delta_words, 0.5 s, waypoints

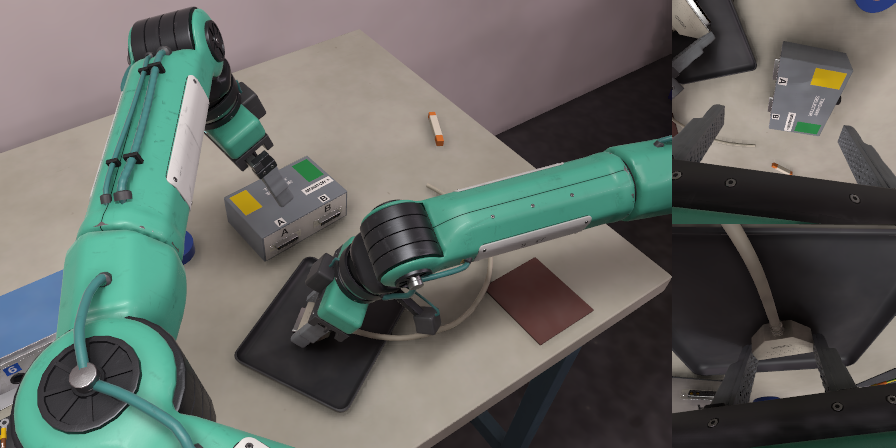R -31 686 468, -48 86 14, -28 0 -96, 53. L -99 544 593, 27 94 21, -62 0 79, 110. Camera 711, 0 74 68, 100 0 0

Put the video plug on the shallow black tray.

R down 1 tipaway 0 open 15 L right 0
